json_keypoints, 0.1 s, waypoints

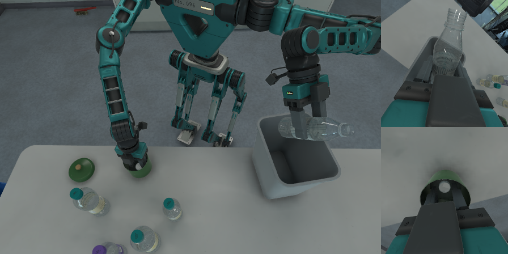R 583 8 39, 11 4 -99, 27 -96 -1, 37. L 372 474 332, 44 51 -74, 83 -55 12, 54. Camera 752 373 826, -43 -29 -85, -48 88 -5
{"right": {"points": [570.1, 2.3, 158.0, 575.2, 35.0, 39.2, 590.7, -19.7, 38.4]}, "left": {"points": [318.8, 413.6, 420.8, 402.2, 454.2, 336.3, 341.3, 494.7, 327.7]}}

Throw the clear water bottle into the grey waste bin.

{"right": {"points": [570.8, 1.7, 158.8, 575.5, 34.7, 40.0, 590.6, -20.1, 39.0]}, "left": {"points": [319.1, 413.3, 421.0, 399.9, 455.5, 336.0, 344.2, 492.6, 328.2]}}
